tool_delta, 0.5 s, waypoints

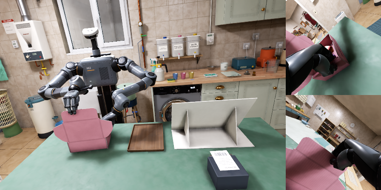R -415 351 784, 2 88 -47, 5 -47 -88, 0, tips 17 43 121, 24 57 124, 6 57 123, -14 42 56. L -282 551 890, -7 99 -11, 99 8 8, 3, tips 17 -39 121, 25 -59 124, 6 -60 124, -14 -43 56. Base. Camera 614, -4 35 94, 99 10 0

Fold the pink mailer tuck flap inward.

R500480496459500501500t503522489i499488495m500488494r500500500 L501501506500501500497t503478490i499512495m500513494r500500500 B500500500
